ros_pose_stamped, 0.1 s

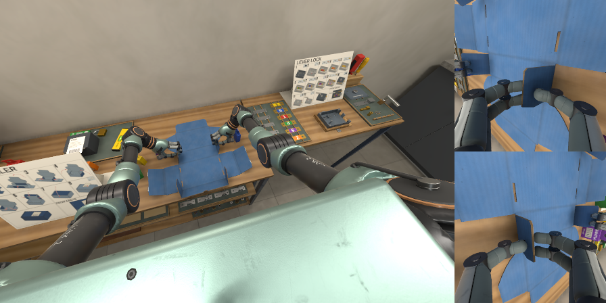R 598 -85 52, -6 57 -82, 0 82 57, 8, tips 0 -13 129, 12 12 131, -12 12 131. L 592 133 53, -3 -58 -82, -6 82 -57, 11, tips 0 14 130, 12 -14 132, -12 -14 132. Base. Camera 120 -17 770, 50 -13 -86, -26 -97 0
right_pose: {position: {x: 0.5982, y: -0.0849, z: 0.0516}, orientation: {x: 0.008, y: -0.953, z: -0.301, w: 0.027}}
right_gripper: {position: 0.0081}
right_thumb: {thumb_x: 0.0000, thumb_y: -0.0133, thumb_z: 0.1290}
right_index: {index_x: 0.0115, index_y: 0.0119, index_z: 0.1307}
right_middle: {middle_x: -0.0115, middle_y: 0.0119, middle_z: 0.1306}
left_pose: {position: {x: 0.5925, y: 0.1328, z: 0.0534}, orientation: {x: 0.023, y: -0.953, z: 0.301, w: 0.021}}
left_gripper: {position: 0.0107}
left_thumb: {thumb_x: 0.0000, thumb_y: 0.0141, thumb_z: 0.1297}
left_index: {index_x: 0.0115, index_y: -0.0139, index_z: 0.1316}
left_middle: {middle_x: -0.0115, middle_y: -0.0136, middle_z: 0.1317}
base: {forward: 0.0000, left: 0.0000, turn_left: 0.000}

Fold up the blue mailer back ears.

right_pose: {position: {x: 0.5983, y: -0.0849, z: 0.0516}, orientation: {x: 0.008, y: -0.953, z: -0.301, w: 0.027}}
right_gripper: {position: 0.0000}
right_thumb: {thumb_x: 0.0000, thumb_y: -0.0110, thumb_z: 0.1300}
right_index: {index_x: 0.0115, index_y: 0.0068, index_z: 0.1307}
right_middle: {middle_x: -0.0115, middle_y: 0.0068, middle_z: 0.1306}
left_pose: {position: {x: 0.5921, y: 0.1323, z: 0.0526}, orientation: {x: 0.023, y: -0.953, z: 0.302, w: 0.021}}
left_gripper: {position: 0.0000}
left_thumb: {thumb_x: 0.0000, thumb_y: -0.0006, thumb_z: 0.1191}
left_index: {index_x: 0.0115, index_y: -0.0018, index_z: 0.1230}
left_middle: {middle_x: -0.0115, middle_y: -0.0010, middle_z: 0.1230}
